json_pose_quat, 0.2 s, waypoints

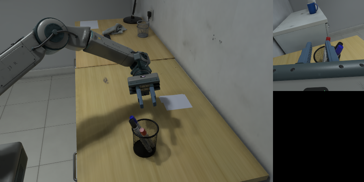R 155 -548 174, -98 11 -16, 13 98 -13, 31. Camera -409 -375 634, 80 -19 -57, -23 -97 1
{"arm": {"position": [0.155, -0.548, 0.174], "rotation": [0.648, -0.093, -0.756, 0.008], "gripper": 0.031}}

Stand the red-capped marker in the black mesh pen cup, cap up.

{"arm": {"position": [0.171, -0.549, 0.212], "rotation": [0.647, -0.093, -0.757, 0.008], "gripper": 0.073}}
